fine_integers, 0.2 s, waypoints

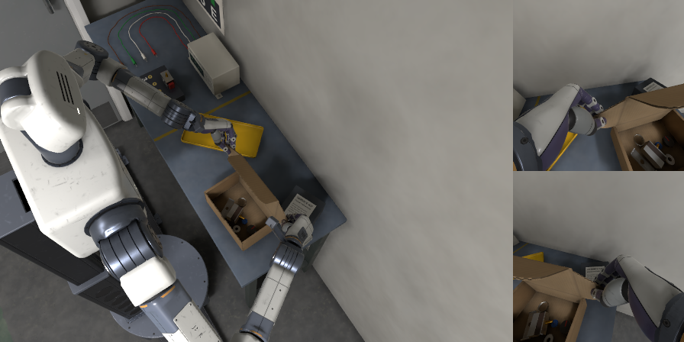R 473 -238 977, -2 57 -82, 100 2 -1, 0, tips 15 38 124, 21 51 125, 4 51 125, -12 50 122, -27 49 110. L 453 66 976, 5 -57 -82, -99 -11 1, 0, tips 15 -38 124, 21 -51 126, 4 -51 125, -13 -50 122, -27 -49 110. Base. Camera 149 -541 2230, 24 36 -90, 85 -53 2
47255,-23757,97713,-18539,-18815,-5781,0,1525,3791,12400,2064,5130,12500,362,5073,12512,-1216,4972,12216,-2745,4904,10952,45273,6570,97610,19823,-17712,6098,0,1544,-3804,12447,2131,-5110,12569,417,-5084,12510,-1299,-4981,12158,-2707,-4906,10956,0,0,0

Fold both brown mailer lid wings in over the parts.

45997,-23572,97718,-20059,-17537,-6263,8,1624,5435,11820,2005,4337,12183,427,4709,12273,-1168,4599,12077,-2751,4969,10947,44092,6305,97604,21359,-16258,6594,58,1698,-5553,11778,1993,-3940,12083,482,-4640,12309,-1242,-4713,12026,-2704,-4901,10955,8,73,5
